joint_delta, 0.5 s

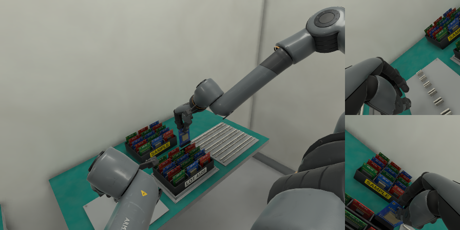R joints 102 25 -114 88 56 -41 95, 634 106 152, 4 2 -100, 96 26 4, 0, tips 16 41 123, 24 54 125, 6 54 124, -13 42 57. L joints -51 82 25 137 36 -48 63, 435 419 176, 7 2 -100, -97 -24 -8, 10, tips 16 -34 123, 25 -60 124, 6 -60 124, -13 -40 67. Torso joints 691. Camera 1 404 643, 79 -32 -52, -42 -90 -9

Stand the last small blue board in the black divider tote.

R489491493492483498511500t502516494i499491496m500493496r500500500 L501500500501500499500499t500500500i500500500m500500500r500500500
